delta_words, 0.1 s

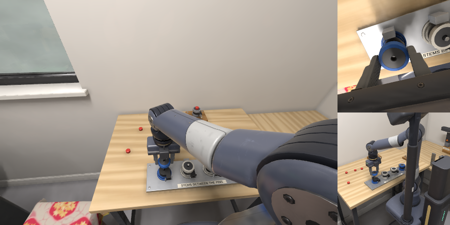R -17 484 311, 0 100 0, 100 0 8, 49. Base. Camera 584, 0 62 79, 100 0 0

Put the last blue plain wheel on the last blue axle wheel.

R left 3 down 4 near 7 tipaway 0 close 10
